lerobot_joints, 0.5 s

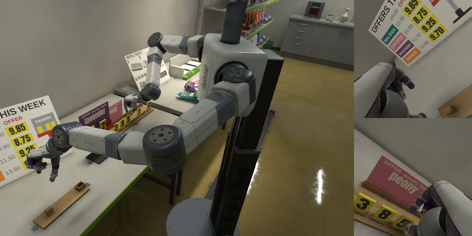R joints 78 51 -125 124 17 -94 135, 448 -298 123, 17 -16 -97, 74 -64 23, 8, tips 15 31 124, 15 63 125, 7 44 74, -10 40 66, -22 39 60. L joints 74 43 -87 76 63 -41 3, 705 250 191, 17 20 -97, -82 57 -2, 32, tips 15 -14 124, 15 -79 125, 6 -43 74, -10 -40 66, -21 -39 60. Torso joints 798. Base. Camera 382 920 831, -14 -84 -52, -99 12 8
{"right_j1.pos": 77.8, "right_j2.pos": 51.4, "right_j3.pos": -124.7, "right_j4.pos": 123.9, "right_j5.pos": 16.6, "right_j6.pos": -93.9, "right_j7.pos": 134.7, "right_grip.pos": 8, "right_thumb_x.pos": 14.9, "right_thumb_y.pos": 30.6, "right_thumb_z.pos": 123.9, "right_index_x.pos": 15.5, "right_index_y.pos": 63.1, "right_index_z.pos": 125.4, "right_middle_x.pos": 6.5, "right_middle_y.pos": 43.7, "right_middle_z.pos": 74.2, "right_ring_x.pos": -9.7, "right_ring_y.pos": 40.0, "right_ring_z.pos": 66.0, "right_little_x.pos": -21.5, "right_little_y.pos": 39.0, "right_little_z.pos": 59.5, "left_j1.pos": 73.6, "left_j2.pos": 42.6, "left_j3.pos": -87.1, "left_j4.pos": 75.6, "left_j5.pos": 63.2, "left_j6.pos": -40.9, "left_j7.pos": 2.9, "left_grip.pos": 33, "left_thumb_x.pos": 14.9, "left_thumb_y.pos": -14.4, "left_thumb_z.pos": 124.1, "left_index_x.pos": 14.9, "left_index_y.pos": -79.2, "left_index_z.pos": 125.4, "left_middle_x.pos": 6.2, "left_middle_y.pos": -43.4, "left_middle_z.pos": 74.3, "left_ring_x.pos": -9.7, "left_ring_y.pos": -40.3, "left_ring_z.pos": 65.8, "left_little_x.pos": -21.1, "left_little_y.pos": -39.0, "left_little_z.pos": 59.5, "t1.pos": 797.9, "forward.pos": 0.0, "left.pos": 0.0, "turn_left.pos": 0.0}

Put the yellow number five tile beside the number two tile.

{"right_j1.pos": 70.8, "right_j2.pos": 53.9, "right_j3.pos": -124.0, "right_j4.pos": 115.7, "right_j5.pos": 9.6, "right_j6.pos": -86.1, "right_j7.pos": 134.8, "right_grip.pos": 8, "right_thumb_x.pos": 14.9, "right_thumb_y.pos": 30.7, "right_thumb_z.pos": 123.9, "right_index_x.pos": 15.3, "right_index_y.pos": 63.5, "right_index_z.pos": 125.1, "right_middle_x.pos": 6.5, "right_middle_y.pos": 43.8, "right_middle_z.pos": 74.3, "right_ring_x.pos": -9.8, "right_ring_y.pos": 40.0, "right_ring_z.pos": 66.0, "right_little_x.pos": -21.3, "right_little_y.pos": 39.0, "right_little_z.pos": 59.7, "left_j1.pos": 73.7, "left_j2.pos": 42.6, "left_j3.pos": -87.1, "left_j4.pos": 75.7, "left_j5.pos": 63.1, "left_j6.pos": -40.9, "left_j7.pos": 3.0, "left_grip.pos": 34, "left_thumb_x.pos": 14.9, "left_thumb_y.pos": -14.6, "left_thumb_z.pos": 124.1, "left_index_x.pos": 14.9, "left_index_y.pos": -79.1, "left_index_z.pos": 125.4, "left_middle_x.pos": 6.2, "left_middle_y.pos": -43.6, "left_middle_z.pos": 73.7, "left_ring_x.pos": -9.8, "left_ring_y.pos": -40.3, "left_ring_z.pos": 65.3, "left_little_x.pos": -20.9, "left_little_y.pos": -38.9, "left_little_z.pos": 59.6, "t1.pos": 798.2, "forward.pos": -0.1, "left.pos": -0.1, "turn_left.pos": 0.0}
